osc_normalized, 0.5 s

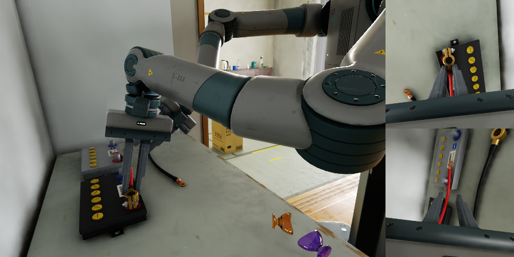R 725 203 77, 73 28 -63, -51 -40 -76, 34. L 676 403 57, 21 12 -97, 86 45 24, 15. Camera 461 814 322, 16 -94 -29, -99 -16 -5

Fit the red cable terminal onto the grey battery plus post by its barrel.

[0.001, -0.002, 0.000, 0.000, 0.000, 0.000, 0.48, -0.028, -0.004, 0.059, -0.002, 0.000, -0.262, 1.00]
